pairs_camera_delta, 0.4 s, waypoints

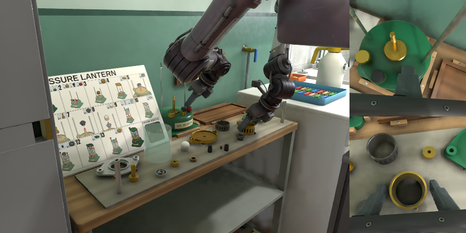R 282 34 1089, -37 61 70, 78 -21 59, 72. L 54 -52 1134, -52 65 56, 51 -29 81, 0. Base. Camera 433, 0 -94 -33

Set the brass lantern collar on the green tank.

R: position x=+0 y=+0 z=+1 rotation rx=-0.1 ry=+0.0 rz=+0.0 grip=-20 | L: position x=+0 y=+14 z=+4 rotation rx=-0.8 ry=+0.3 rz=-0.5 | base forward=+0 left=+0 turn_left=+0.0
